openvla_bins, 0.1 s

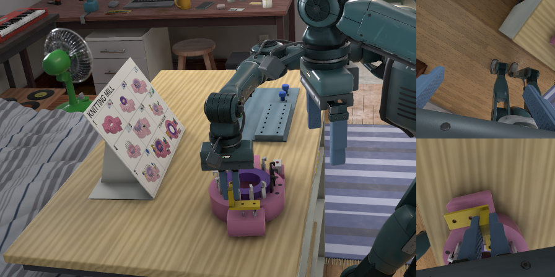R 51 121 1257, 10 88 46, -99 5 12, 12. L 178 -2 862, 10 88 46, -11 -45 89, 110. Base. Camera 800, -10 -88 -46

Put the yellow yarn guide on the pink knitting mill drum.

128 129 129 128 128 128 1 128 128 128 128 128 128 255 128 128 128
